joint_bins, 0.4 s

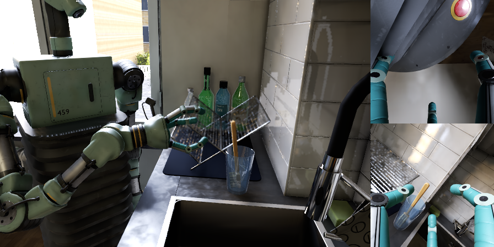R joints 41 4 -52 114 -156 40 -97, 458 219 1144, 35 93 10, 93 -36 10, 75, tips 0 -45 147, 39 23 147, -39 23 147. L joints -19 5 -12 40 1 -15 0, 46 232 365, 12 0 -99, -94 32 -11, 142, tips 0 82 147, 71 -41 147, -71 -41 147. Torso joints 401. Camera 970 -227 1385, -74 58 -33, 61 79 1

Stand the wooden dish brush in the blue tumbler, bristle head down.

done
